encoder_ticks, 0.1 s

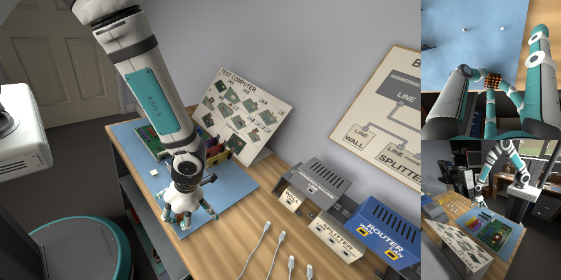R joints 43 37 115 0 28 104, 405 -317 27, 0 0 -100, -83 -56 0, 31, tips 0 -22 146, 101 -32 140, 14 20 147, -14 19 146, -97 -32 142. Torso joints 672. Base. Camera 206 -556 581, 57 54 -62, 77 -62 17
2532,2467,3358,2043,2366,3228,31,0,-22,146,101,-32,140,14,20,147,-14,19,146,-97,-32,142,672,0,0,2048

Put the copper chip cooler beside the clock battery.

2527,2448,3363,2043,2381,3228,16,0,-11,141,99,-32,141,8,11,142,-8,11,142,-100,-32,140,672,0,0,2048
